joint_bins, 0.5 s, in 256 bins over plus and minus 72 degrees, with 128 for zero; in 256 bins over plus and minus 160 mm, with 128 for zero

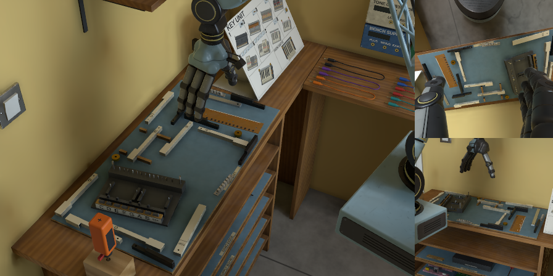R joints 5 24 17 109 -9 48 -74, 661 89 298, 0 0 -100, 0 100 0, 152, tips 0 -92 176, 30 90 178, 0 90 178, -30 90 178. Torso joints 611. Camera -124 1021 1223, 49 -57 -67, -76 -65 0

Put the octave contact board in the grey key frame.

128 129 128 128 128 127 128 255 128 128 128 128 128 128 128 128 128 128 128 128 91
